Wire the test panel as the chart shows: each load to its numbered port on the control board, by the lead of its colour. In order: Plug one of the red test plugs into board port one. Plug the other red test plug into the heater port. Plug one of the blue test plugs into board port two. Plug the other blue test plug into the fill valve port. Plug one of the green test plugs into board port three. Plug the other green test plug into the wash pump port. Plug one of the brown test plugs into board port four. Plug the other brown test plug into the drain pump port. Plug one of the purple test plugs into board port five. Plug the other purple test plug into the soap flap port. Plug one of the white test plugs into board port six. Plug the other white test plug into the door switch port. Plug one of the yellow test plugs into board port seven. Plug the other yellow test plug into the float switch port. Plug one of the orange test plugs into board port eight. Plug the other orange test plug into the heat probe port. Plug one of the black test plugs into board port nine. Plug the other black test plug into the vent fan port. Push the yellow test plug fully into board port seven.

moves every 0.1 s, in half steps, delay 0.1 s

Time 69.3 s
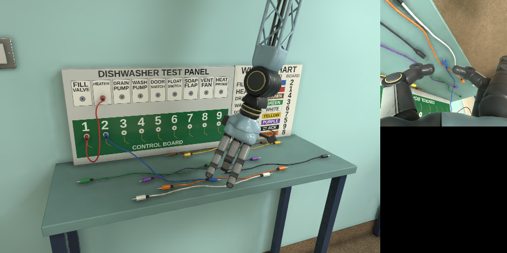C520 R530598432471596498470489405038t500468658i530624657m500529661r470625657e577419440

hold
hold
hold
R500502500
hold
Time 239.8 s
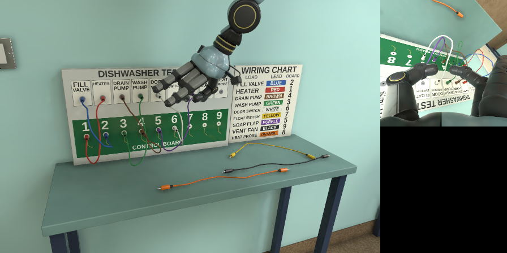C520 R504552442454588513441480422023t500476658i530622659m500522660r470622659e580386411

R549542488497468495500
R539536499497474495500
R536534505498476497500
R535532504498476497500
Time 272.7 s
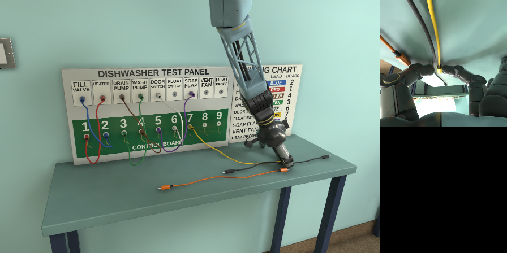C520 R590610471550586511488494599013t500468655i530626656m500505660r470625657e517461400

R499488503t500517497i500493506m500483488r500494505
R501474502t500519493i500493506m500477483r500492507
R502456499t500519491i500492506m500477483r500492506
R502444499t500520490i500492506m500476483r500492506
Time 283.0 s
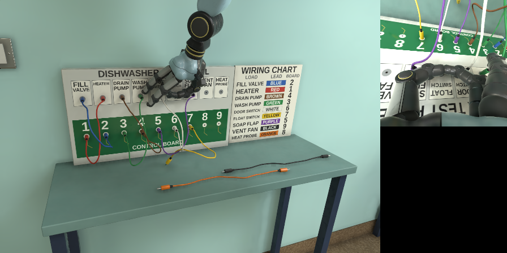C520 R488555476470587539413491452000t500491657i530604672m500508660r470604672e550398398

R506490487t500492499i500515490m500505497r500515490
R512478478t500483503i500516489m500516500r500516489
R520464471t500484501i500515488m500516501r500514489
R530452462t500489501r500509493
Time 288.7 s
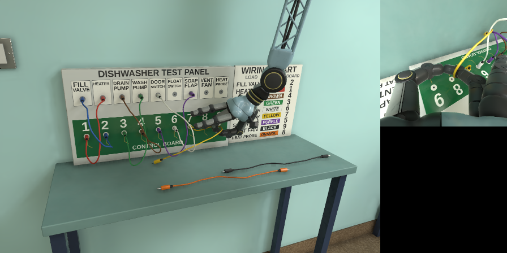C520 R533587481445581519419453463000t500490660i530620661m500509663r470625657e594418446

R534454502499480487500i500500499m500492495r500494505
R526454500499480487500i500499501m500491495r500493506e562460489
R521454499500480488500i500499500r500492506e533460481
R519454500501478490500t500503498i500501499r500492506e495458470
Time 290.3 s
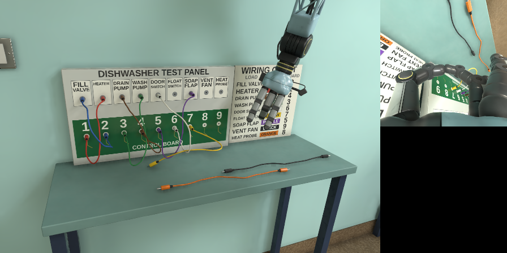C520 R570577481471596498467488406000t500492657i530611668m500509664r470610668e600405439

R550578504500496500500i500509493m500496496r500510493e564560557
R547570503t500501500m500494495e556556547
R534566502i500502499r500501499e544554541
R523562502i500499501e537554536
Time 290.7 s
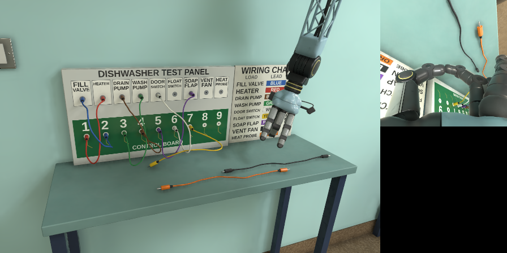C520 R580593482471596497470488405000t500492657i530620661m500510663r470621661e611418450

R514552500t500498501i500499501m500497497e530546529
R512536500t500489501i500501499m500506497r500503498e523532518
R507526500t500482502i500505496m500516498r500505496e518526514
R506524501t500480502i500505495m500519498r500504496e515522512
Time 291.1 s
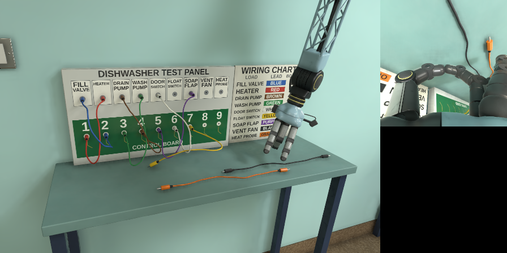C520 R583603482471596497470488405003t500487657i530620661m500513661r470622660e616426455

R507522500t500484502r500502498e516520511
R514518496i500501499m500507500r500501499e520514509
R521512492i500503497e525510506
R527508490t500498499i500503497r500504496e531506504
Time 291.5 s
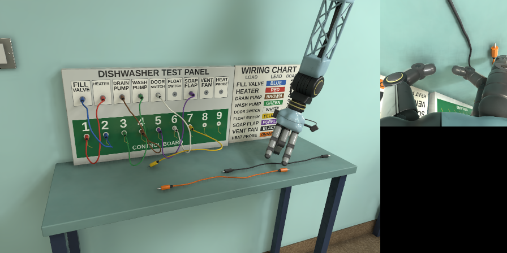C520 R585607482471596498470488405037t500469659i530621660m500529660r470622660e620429457

R534504490i500504496e536500501
R542498492t500500499i500503497e542496499
R549490495i500503497r500504496e537490495
R553478502e527478490
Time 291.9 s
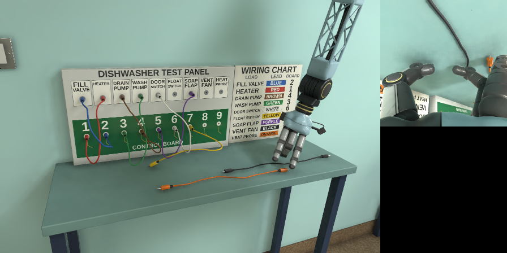C520 R593608480471596498470489405038t500468658i530620661m500530660r470622660e628428456

R548464505i500503497e514466484
R539452506500500500500i500503497e501456478
R525456506i500503497
R511478503i500507494
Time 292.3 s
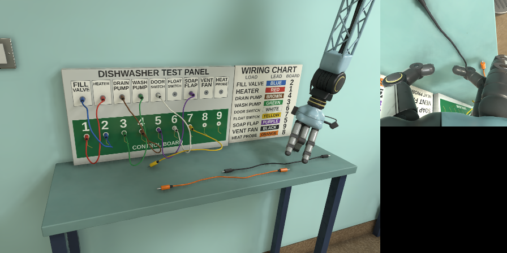C520 R601601481470595498470489405038t500468658i530618663m500530660r470622660e630423454

hold
R500502500i500508493
Ri500503497
R499500498503500501500m500499500r500503497
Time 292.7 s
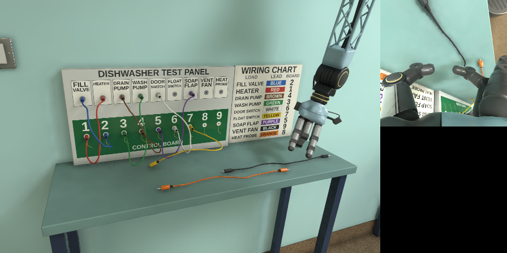C520 R603598482471596498470489405038t500468658i530624658m500530660r470622660e629420452

R496500498508500505500t500504499i500499501m500494498r500502498
R496500498511500507500t500502500i500500499m500498500r500503497e578504496
R500500496511500507500t500503499i500499501m500496499r500503497
R495498496511500507500t500507497i500496503m500490496r500500499
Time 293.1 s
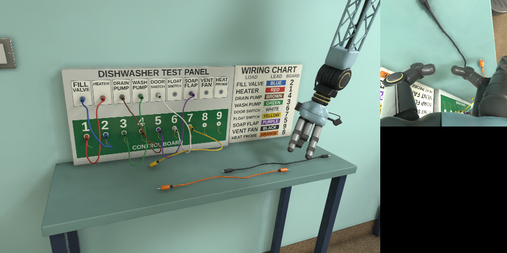C520 R602598481468595503470493405033t500470658i530624658m500526660r470621661e642421452

R493498493511500507500t500499500i500502498m500500501r500504496
R493496493511500507500t500499501i500505496m500503502r500503497
R486496490511500507500i500503497r500507494
R483494492511500507500i500504496e626554475
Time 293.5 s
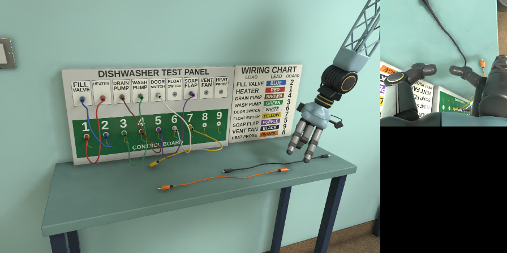C520 R600598480464593511471500404030t500471657i530622659m500525660r470618663e668428449

R486494492510498508500i500502498m500501500r500505496e609554474
R486494492510498508500r500503497e597556474
R474492485513498509500e602568471
R445484469517496513500e606590469
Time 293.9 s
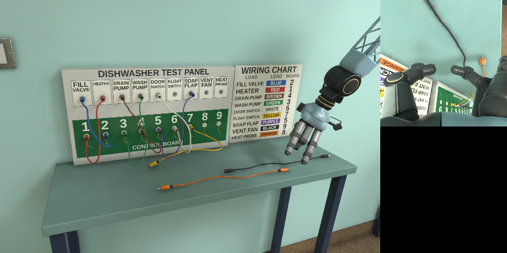C520 R597596479460590516472505404032t500471658i530624657m500526660r470624658e683436445

R415474455516494514500e590608474
R394466444510492512500
R382464440503492508500
R373466438496492505500
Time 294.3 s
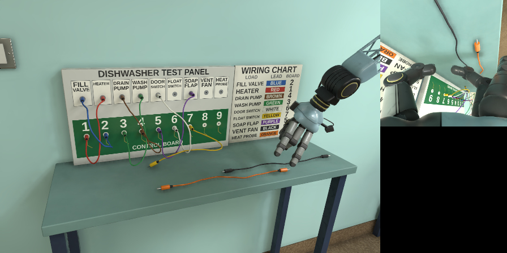C520 R578590469451584523476512404032t500471658i530625657m500526660r470625657e697455443

R371470442490492499500e415506556
R377478447486492497500e414520554
R380484453483492496500e410522552
R385490459482490495500e390504550
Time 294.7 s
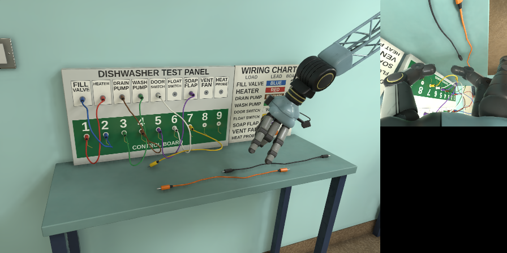C520 R552584457451586514481505402032t500471658i530625657m500526660r470625657e679459454

R386494465481490493500e369480547
R385498468481492493500e359474539
R385498471481492493500e364480531
R395498479483490492500e380496524
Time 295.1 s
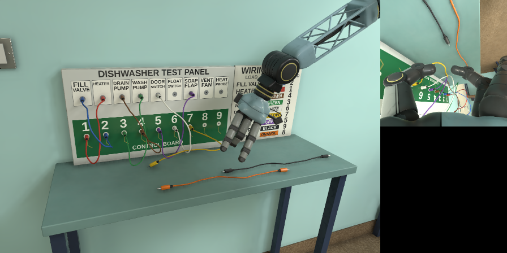C520 R531584450455589501486494401032t500471658i530625657m500526660r470625657e657456461

R411498490486492492500e409514517
R433500502490494495500e439524512
R456500509491496496500
R472500513
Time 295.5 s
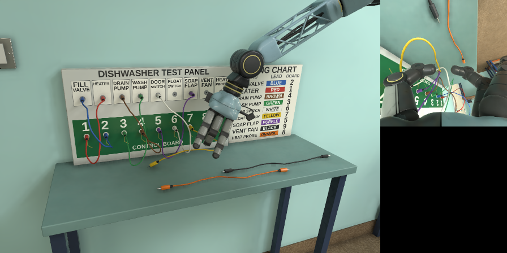C520 R511584447461591488492484402032t500471658i530625657m500526660r470625657e635459466

R486500511
R493500507
hold
hold
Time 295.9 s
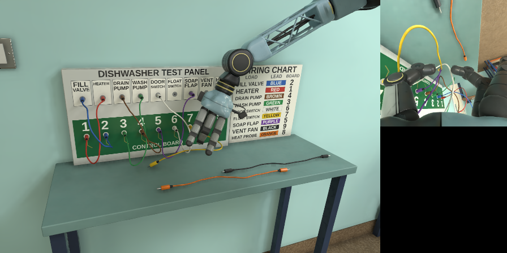C520 R508584449461591486492482402032t500471658i530625657m500526660r470625657e634461466

hold
R497506502503498501500t500504500m500497500
R492514503506494501500t500504499i500498502m500495498r500498502
R487526501508490502500t500501500i500501500m500499500r500500501
R484534501510488501500t500503500m500497500
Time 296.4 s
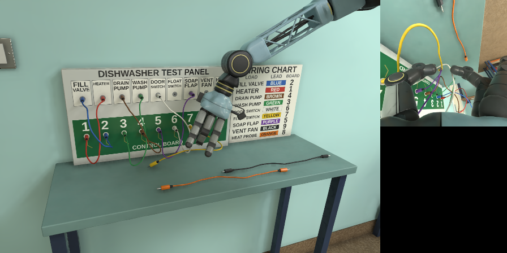C520 R507586449461591488495484401026t500474657i530624657m500523659r470624657e631462466

R487536501508492502500t500502499i500499501m500496499r500499501e476522503
R488532500506494501500t500506497i500495504m500488495r500496504e481524503
R493524500t500501500i500500499m500499500r500501499
R496514500i500502498m500500501
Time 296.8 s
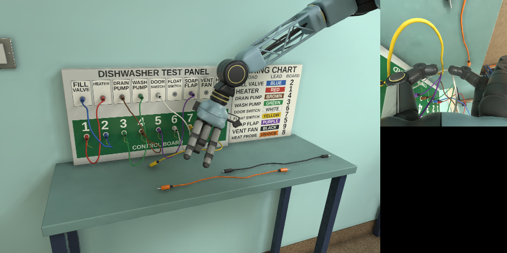C520 R504593449461592490501489401016t500477656i530621660m500516657r470622659e627466467

Rt500505499i500498502m500494499r500499500
Rt500501501i500502499m500502502r500501499
Rt500501501m500501502
R500502500t500503501m500500502
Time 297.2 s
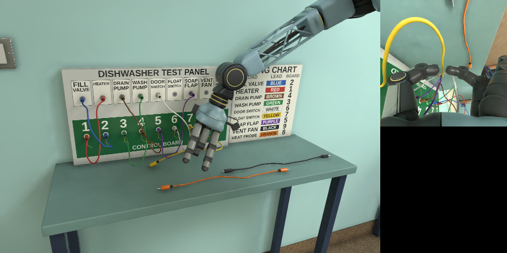C520 R504594450461592490501489401014t500479657i530623658m500516659r470623658e627466467

Rt500505501m500496501
Rt500505500m500495500
Rt500505500m500495500
Rt500504500m500495500
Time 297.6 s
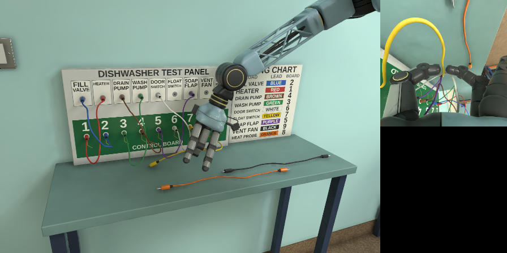C520 R504594450461592490501489401007t500483658i530625657m500513660r470625657e627466467

Rt500504500m500495500
Rt500504500m500495500
Rt500505500m500494500
Rt500505499m500497499
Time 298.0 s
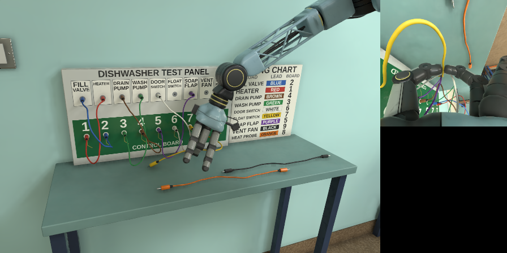C520 R504594450461592490501489401000t500486659i530625657m500509661r470625657e627466467

Rt500507495i500498501m500489493r500497502
R501498497t500513491i500495504m500479485r500493506
R501496494t500518487i500493506m500472479r500493506
R503490489t500516489i500492506m500474481r500492506
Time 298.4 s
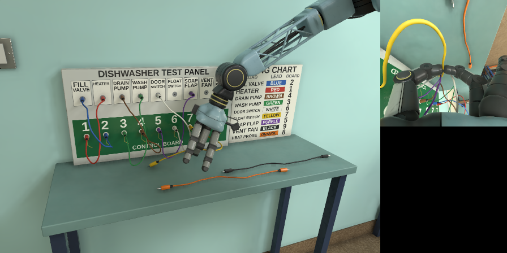C520 R504594449461592490501489401000t500489657i530621660m500506659r470620661e627466467

R505486482503500501500i500492506m500476483r500492506
R507482477506498501500t500515491i500492506r500492506
R511480472506496501500i500492505r500492505e505480497
R518476472507494503500i500492505r500492505
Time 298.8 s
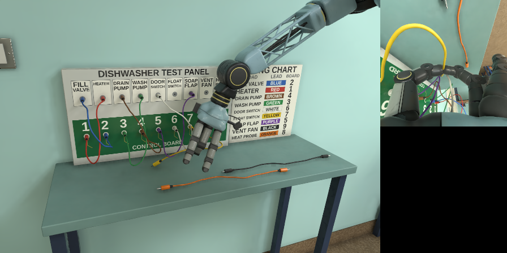C520 R505591445461592492502492400000t500489657i530612667m500506659r470611668e627461466

R525474472507494503500i500492505r500492505
R536474475507494503500i500492505r500492505
R542476481507492503500i500492504r500494503e538474493
R544480484504492502500i500495502r500497501e542480492
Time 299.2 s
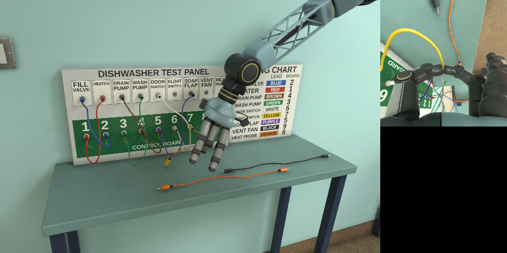C520 R511586440459591495507497400000t500489657i530601674m500506659r470601674e633455465

R540484489503492501500i500497501r500498500e538480493
R530488491i500497501r500497501e527484495
R517492494501498502500r500496502e517490497
R508498497500498500500e506496498
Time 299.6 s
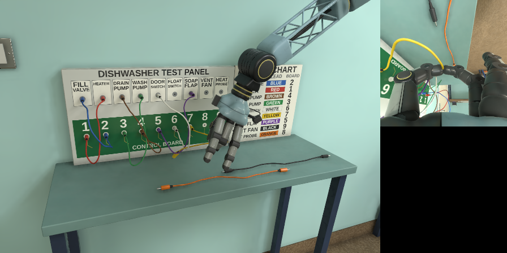C520 R518583438458591495511500401000t500489657i530597675m500506659r470597675e639452464

Re502498499
R500500500
hold
hold
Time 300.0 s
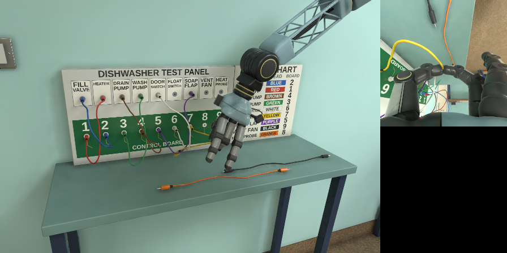C520 R519582438458591495512500401000t500489657i530595676m500506659r470594677e640452464

hold
R507500503
R511498507501498502500
R523498514501496502500
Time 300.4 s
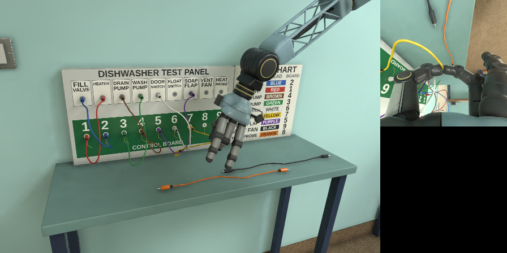C520 R520582438458591495512500401000t500489657i530595676m500506659r470594677e640451464

R533498519500494500500
R541498524500494500500
R546498528500494500500
R547498530500492500500e540484489
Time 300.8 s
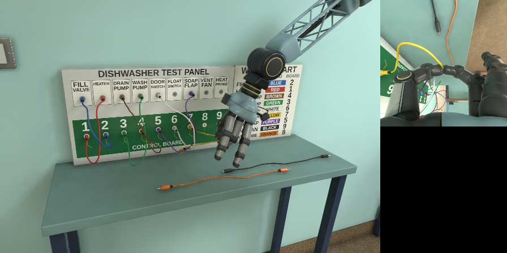C520 R527582442458591493516500401000t500489657i530595676m500506659r470594677e646446461

R545502531500492500500
R540512534497492499500
R536522539498492497500
R529532543498492497500
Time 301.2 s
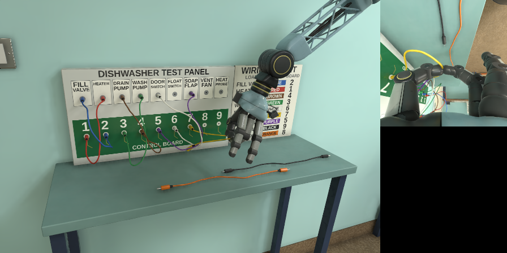C520 R536584449459591490522499402000t500489657i530595676m500506659r470594677e654447460

R525538548500492496500e528552506
R523542552498492494500
R521544548498492494500
R519544545500492496500
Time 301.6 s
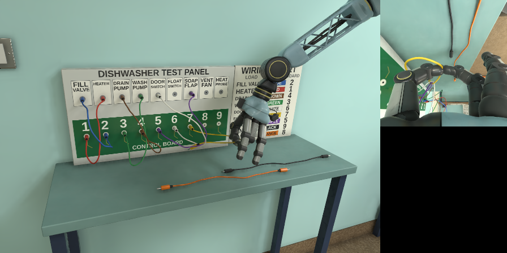C520 R541592460463592487528497404000t500489657i530595676m500506659r470594677e659459461

R517544541500494496500
R513542536500494496500
R508542531500494496500
R505538523501496494500
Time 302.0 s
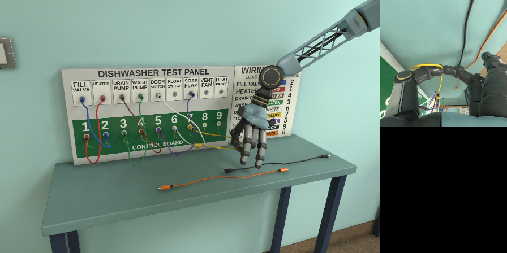C520 R545601468466593484533495406000t500489657i530595676m500506659r470594677e659468463

R503532519501498494500e487526506
R501522513
R503514508499500498500
hold
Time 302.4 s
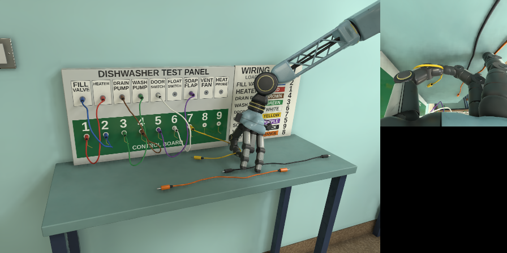C520 R545606471469594483535494406000t500489657i530597675m500506659r470594677e657472464

hold
R503506501
hold
hold
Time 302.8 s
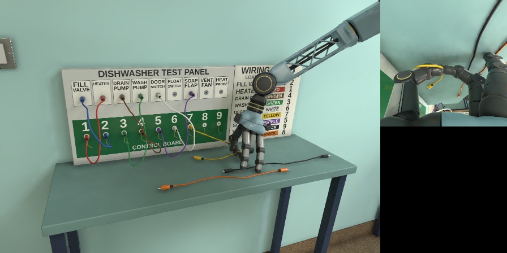C520 R545607471470594482535493406000t500489657i530599674m500506659r470594677e657473464

R500498493504500502500
R495490482
R488476465505504504500
R480462453503506505500
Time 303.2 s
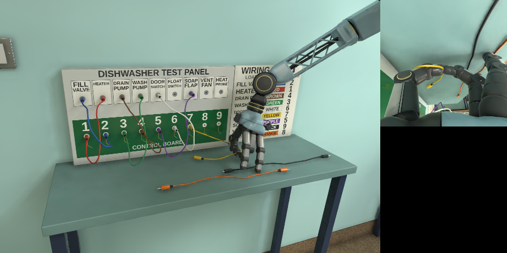C520 R544606469470594482534493406000t500489657i530596675m500506659r470594677e656469464

R478454446502506503500t500512492i500497501m500479486r500499500e486444497
R476452444501506502500i500498501m500479487e483446496
R473454442501506502500t500514491m500477484
R468458442499508503500t500515490m500475482r500501500
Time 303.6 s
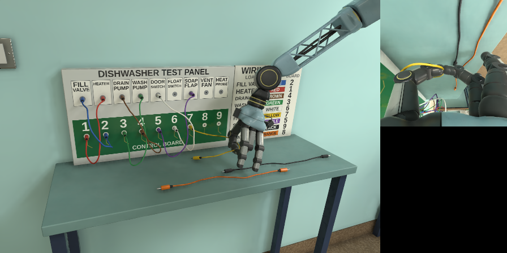C520 R540596458467593486530496405000t500489657i530594676m500506659r470593677e651457463

R465462441499508503500i500501500e465450496
R464464442499508503500e457456496
R463464441499508503500e455458496
R461466442501508502500e457464496
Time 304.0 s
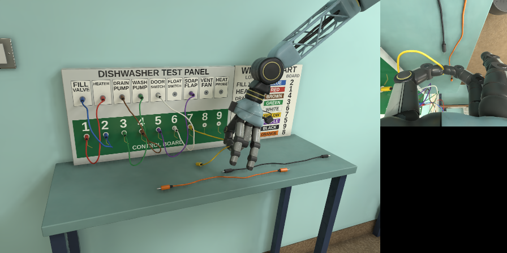C520 R532588446465593488524497403000t500489657i530595676m500506659r470594677e642446462

R461470446501510502500
R463472452498508501500
R475482468498506501500
R491494489500502500500
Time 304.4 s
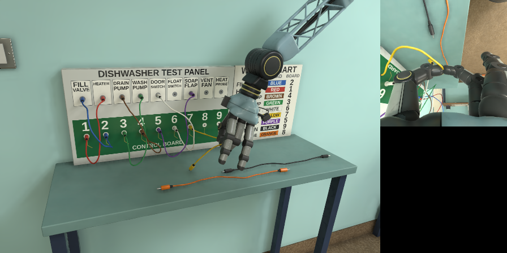C520 R525582435463593490518497402000t500489657i530595676m500506659r470594677e635441461

R517508515500496500500t500514491i500499500m500477484e514506500
R539518535499492498500t500511493i500497501m500482488r500498501e535506499
R550526546499490498500t500507496i500495502m500487492r500497501e542514499
R550528549499490498500t500508495i500498501m500485491r500498500e548522501
